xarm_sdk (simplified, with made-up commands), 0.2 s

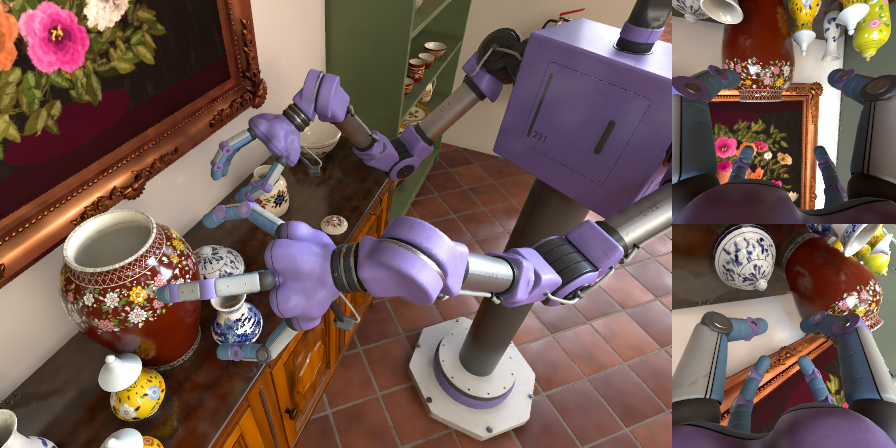R 752 -348 1167, 82 -5 -56, 57 9 82, 70, tips 0 -45 179, 45 0 179, 0 45 179, -45 0 179. L 888 -20 1259, 67 -63 -38, 29 70 -65, 160, tips 0 90 179, 89 -1 179, 0 -90 179, -90 0 179. Camera 941 350 1701, -40 -60 -69, -84 55 0
right.set_servo_cartesian([751.9, -348.0, 1166.9, 124.5, 5.6, 90.6])
right.set_gripper_position(305)
right.move_thumb(0.0, -44.6, 178.9)
right.move_index(45.0, -0.3, 179.2)
right.move_middle(0.0, 45.0, 179.1)
right.move_ring(-44.7, 0.1, 179.0)
left.set_servo_cartesian([888.1, -19.6, 1259.3, -120.1, 41.0, -154.1])
left.set_gripper_position(694)
left.move_thumb(0.0, 89.6, 179.1)
left.move_index(89.4, -0.5, 178.9)
left.move_middle(0.3, -89.5, 178.7)
left.move_ring(-90.1, -0.2, 178.9)

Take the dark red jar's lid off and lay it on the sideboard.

right.set_servo_cartesian([746.9, -347.5, 1176.0, 125.8, 16.9, 99.9])
right.set_gripper_position(303)
right.move_thumb(0.0, -45.1, 178.6)
right.move_index(44.9, -0.4, 179.3)
right.move_middle(0.0, 45.2, 179.2)
right.move_ring(-45.2, -0.1, 179.1)
left.set_servo_cartesian([888.1, -19.4, 1259.3, -120.1, 41.0, -154.1])
left.set_gripper_position(697)
left.move_thumb(0.0, 90.7, 178.8)
left.move_index(90.3, -0.5, 178.8)
left.move_middle(0.3, -90.5, 178.6)
left.move_ring(-89.5, -0.4, 179.0)
